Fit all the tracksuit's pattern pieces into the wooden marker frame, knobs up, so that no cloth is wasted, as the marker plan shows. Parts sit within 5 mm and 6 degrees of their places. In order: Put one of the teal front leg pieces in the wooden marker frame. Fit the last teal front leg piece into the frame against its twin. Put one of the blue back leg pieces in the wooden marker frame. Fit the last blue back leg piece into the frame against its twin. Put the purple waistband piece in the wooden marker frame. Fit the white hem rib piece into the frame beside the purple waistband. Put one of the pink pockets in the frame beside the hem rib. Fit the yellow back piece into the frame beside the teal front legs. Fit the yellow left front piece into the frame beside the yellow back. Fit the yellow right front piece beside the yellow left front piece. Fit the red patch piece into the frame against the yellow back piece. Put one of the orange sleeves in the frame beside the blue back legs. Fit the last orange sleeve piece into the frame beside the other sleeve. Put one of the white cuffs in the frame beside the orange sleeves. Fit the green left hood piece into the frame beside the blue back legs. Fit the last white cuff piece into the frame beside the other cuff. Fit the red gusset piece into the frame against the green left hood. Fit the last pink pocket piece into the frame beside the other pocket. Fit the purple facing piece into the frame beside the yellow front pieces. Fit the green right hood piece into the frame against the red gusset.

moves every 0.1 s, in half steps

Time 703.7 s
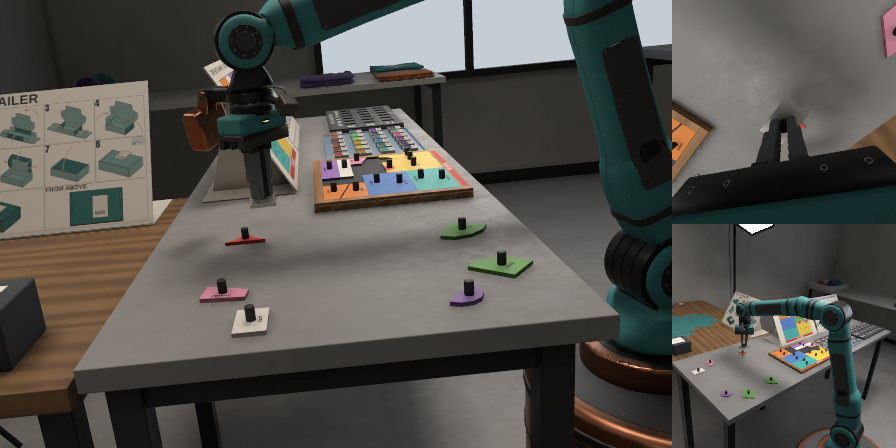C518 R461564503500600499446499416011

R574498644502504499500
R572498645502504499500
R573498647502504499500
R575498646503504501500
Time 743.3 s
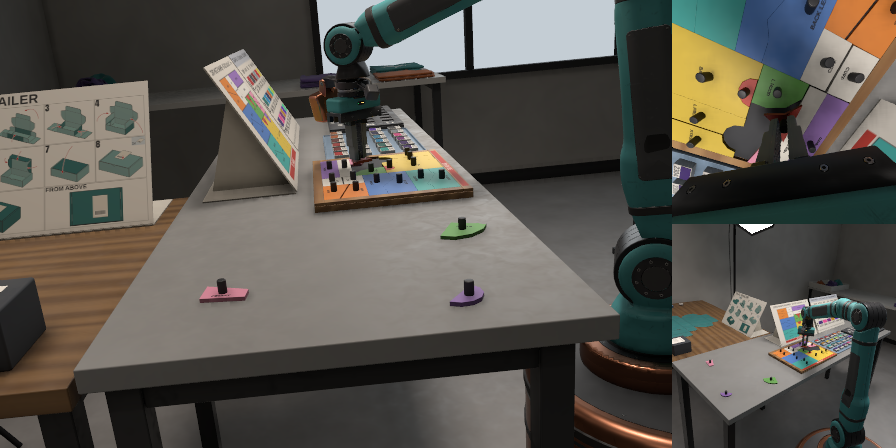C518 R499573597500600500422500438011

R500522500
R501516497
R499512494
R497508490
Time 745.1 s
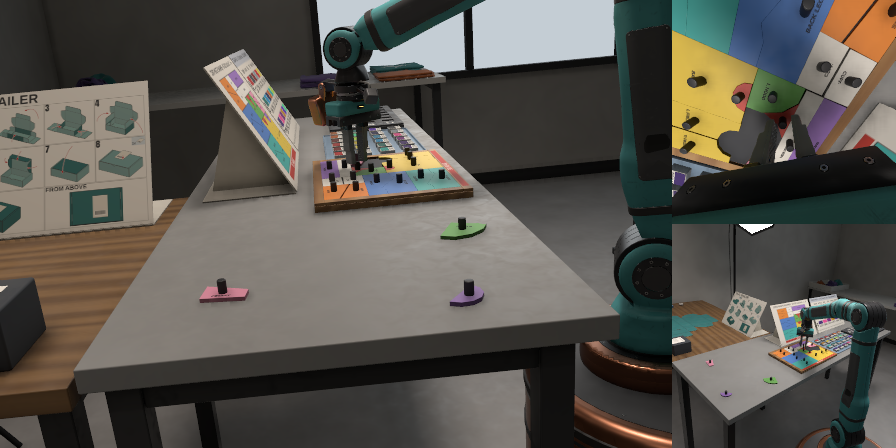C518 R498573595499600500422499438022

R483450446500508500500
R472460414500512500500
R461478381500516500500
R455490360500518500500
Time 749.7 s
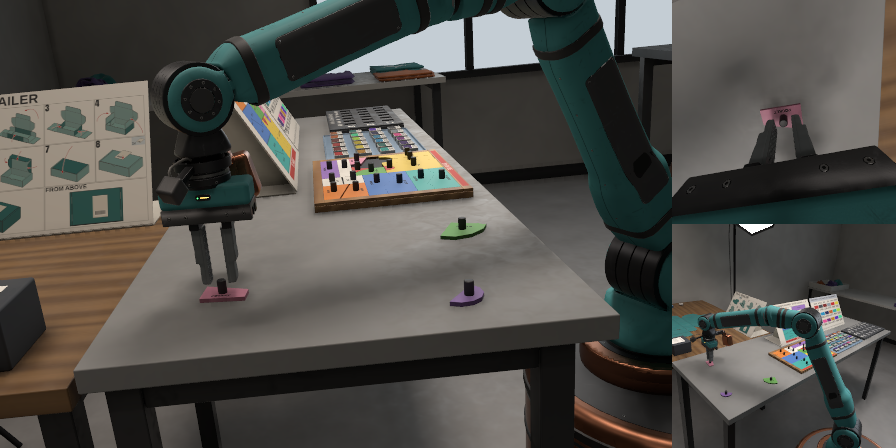C518 R449578449500600500400500502022

R503516501
hold
hold
hold
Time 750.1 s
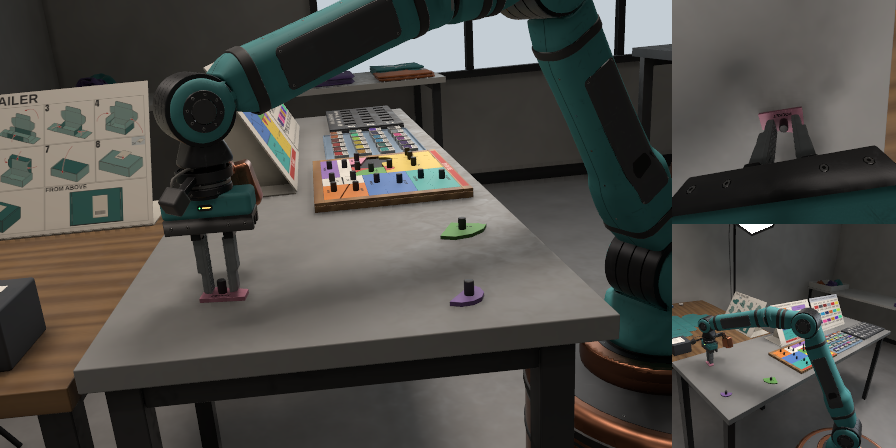C518 R450581449500600500400500502022

R503496501498500501478
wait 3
R501498502
hold
hold
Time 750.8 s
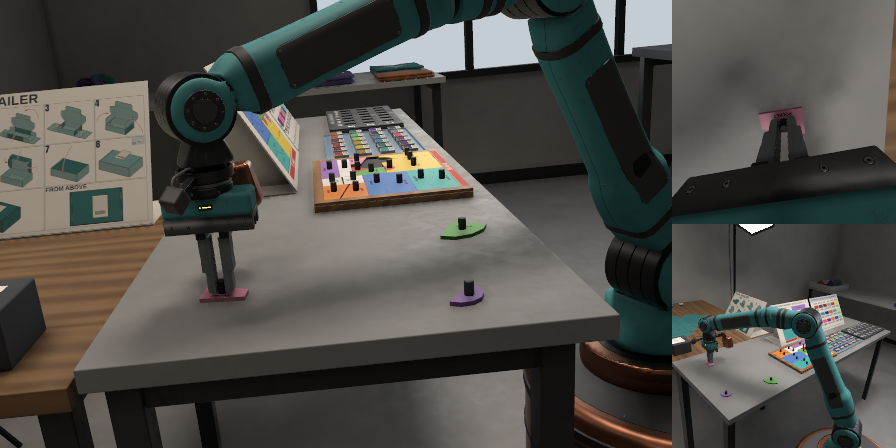C518 R450581449500600500400500502011

hold
R503478501
R504456505
R509426518500496500500
R516414539500490500500
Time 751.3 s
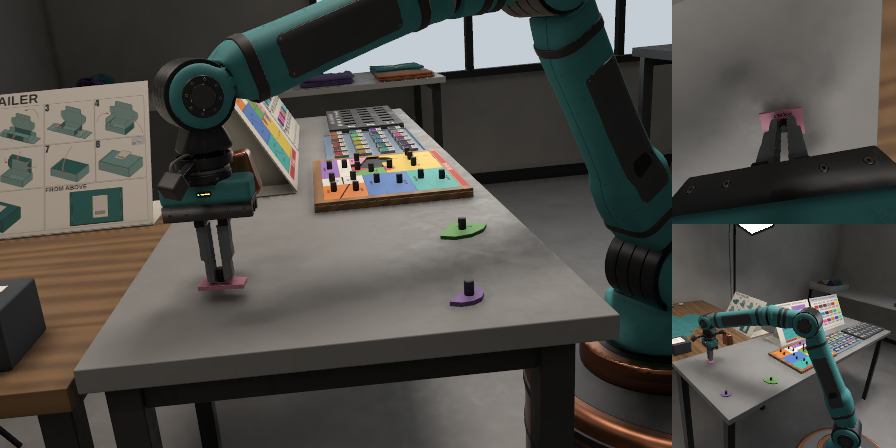C518 R450575450500600500400500501011

R526422572500480500500
R537442604500470500500
R548466632500462500500
R556484649500458500500
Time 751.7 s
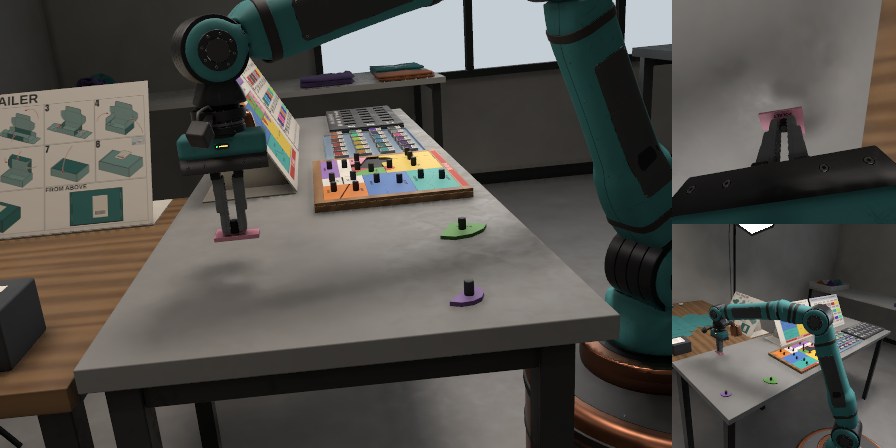C518 R455564465500600499401500486011

R557492657503456501500
R556496659503456501500
R556496659503456501500
R558498658502456499500
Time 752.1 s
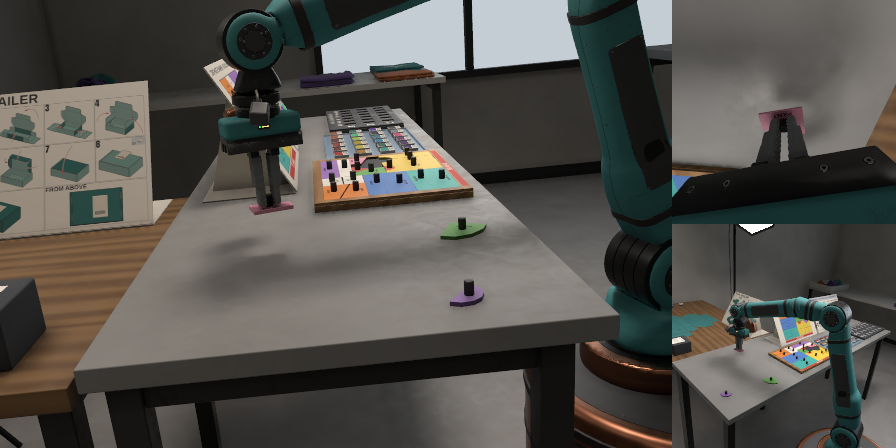C518 R464564492500600499408500460011

R558498658502454499500
R557498657502454499500
R556498659501454502500
R558496658501456502500
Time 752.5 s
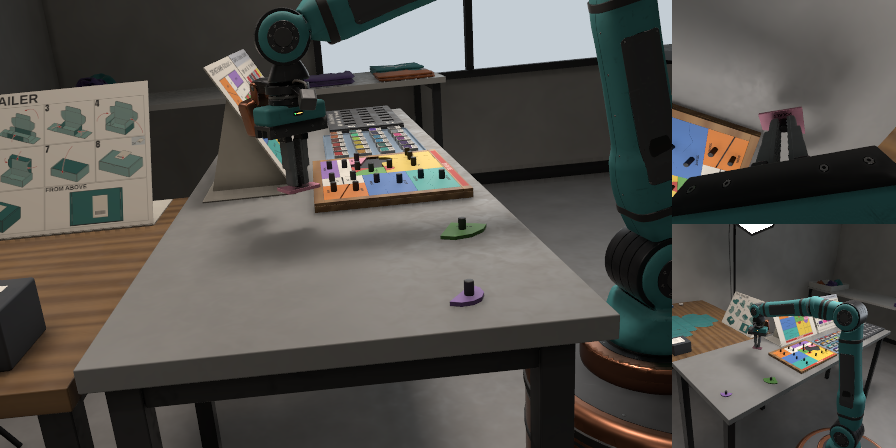C518 R473564519500600499423500437011

R558496658503456501500
R556498659503456501500
R556498659502454499500
R556498659502454499500
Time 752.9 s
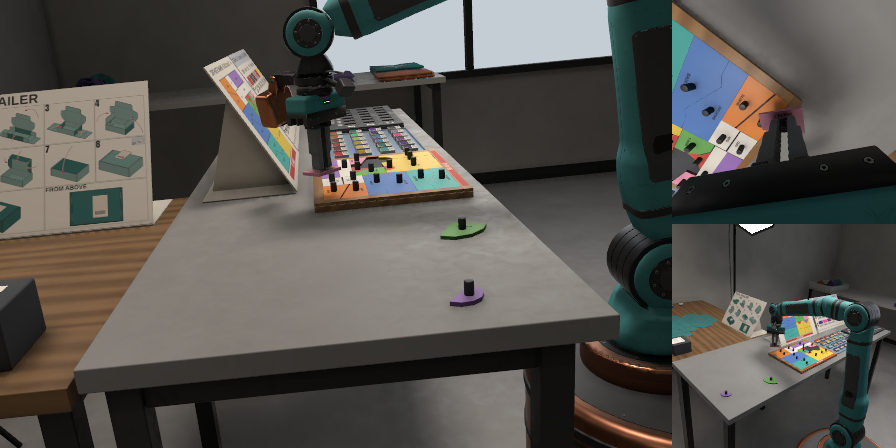C518 R483564546500600499442499418011

R556496659502454499500
R556498657503454501500
R556498657503456501500
R556498657503456501500
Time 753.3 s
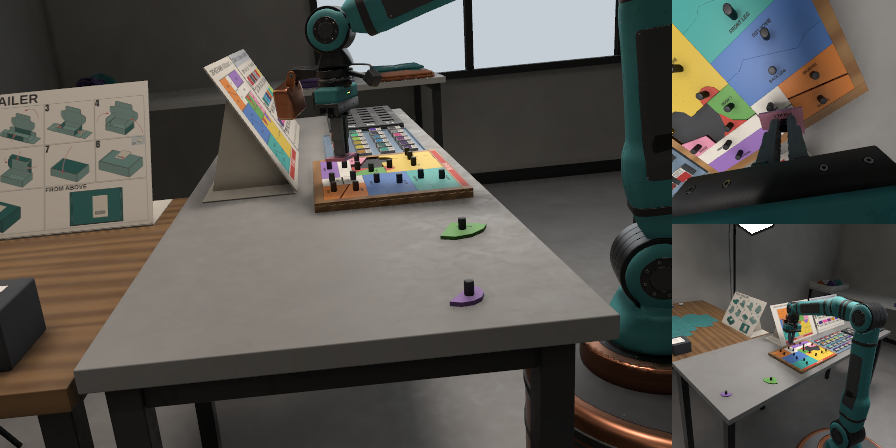C518 R492564573500600499467499406011

R556498659502456499500
R556500659502454499500
R556500653502456499500
R550502642502460499500
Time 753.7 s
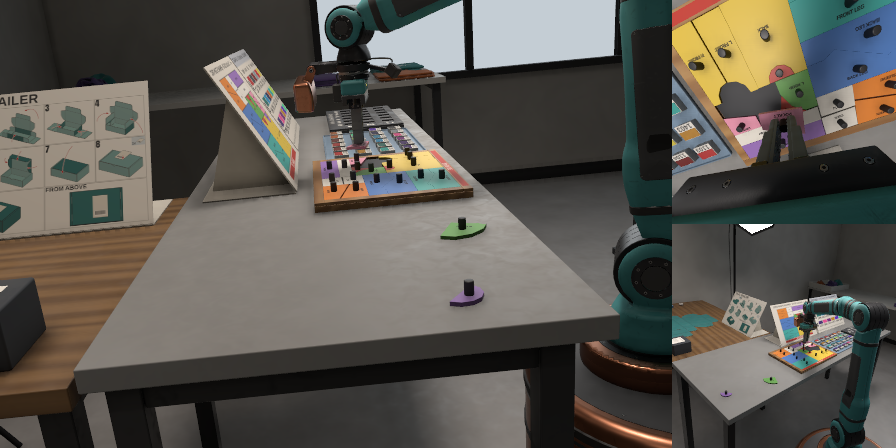C518 R501564600500600499493499400011

R541508613502468499500
R529516584502476499500
R516522548
R509522523503494501500
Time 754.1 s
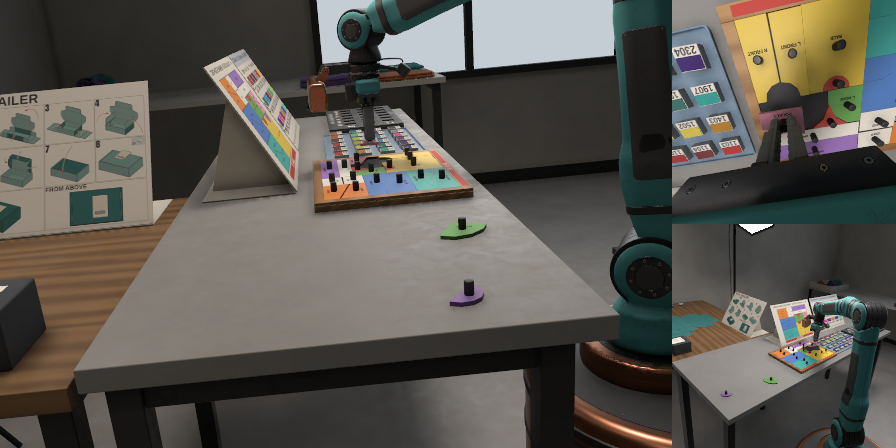C518 R507566617500600499509499400011

R503520505
R502514499
R501510497
hold
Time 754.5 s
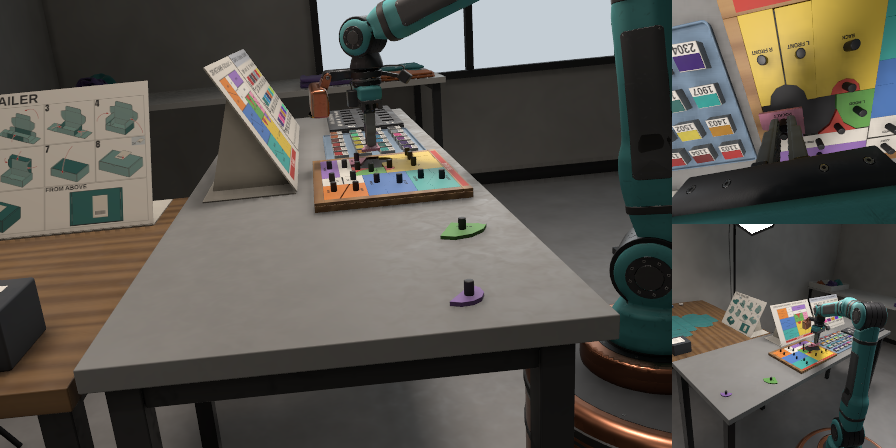C518 R507570618499600500510500400011

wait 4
R501498497
R500498496
hold
hold
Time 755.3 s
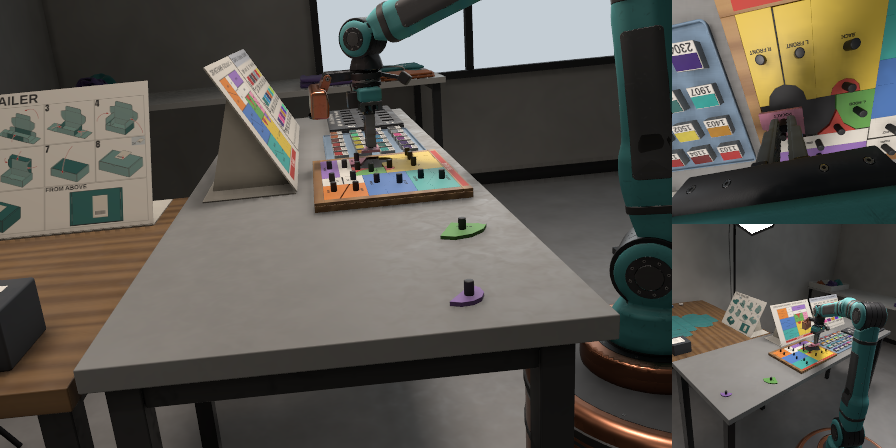C518 R507570617499600500510500400011

hold
R499506498500500500505
R499516498
R499522498
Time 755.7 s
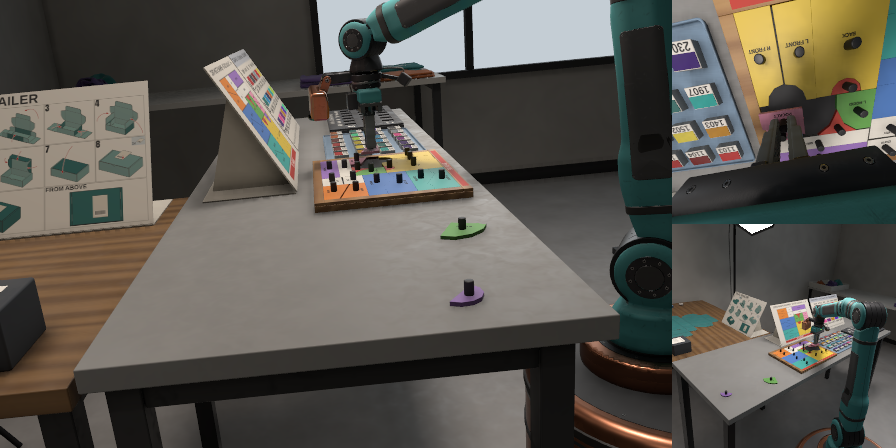C518 R507571617500600500510500400011

R499524498
R501520497
R502518499
R501512502
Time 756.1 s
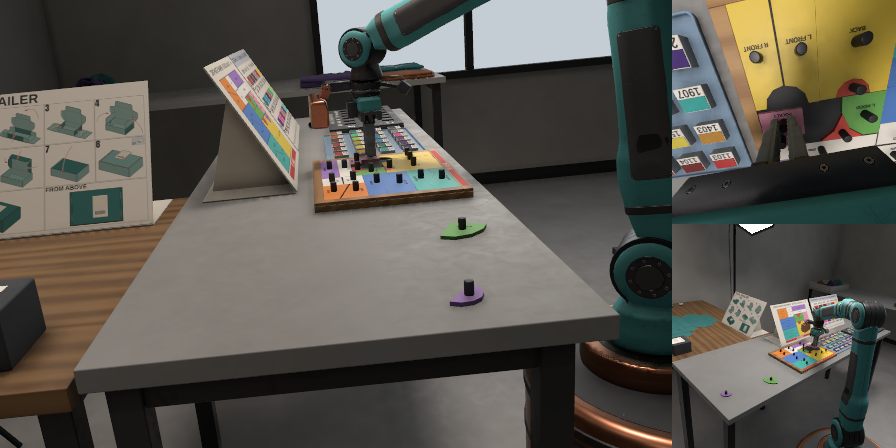C518 R507576617500600500510500400011

R500508504
R499504503
R501502502
hold
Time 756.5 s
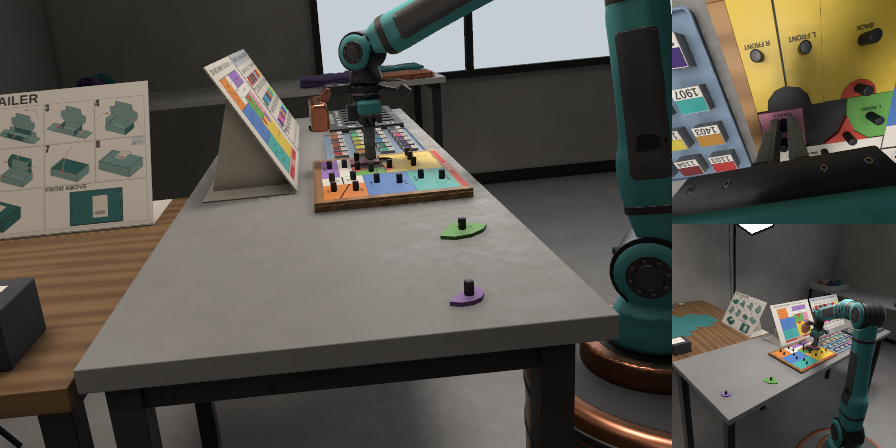C518 R507577618500600500510500400011

hold
hold
R501500497500500500511
hold
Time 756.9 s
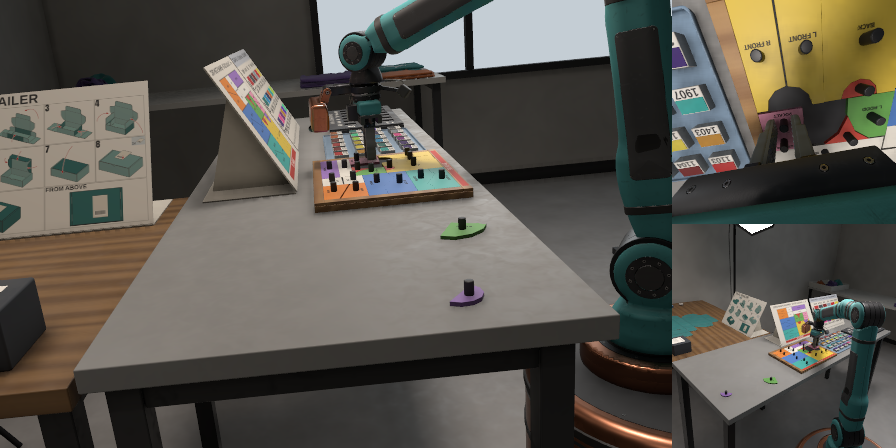C518 R507577618500600500510500401022

hold
R502496499
hold
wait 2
R501486497
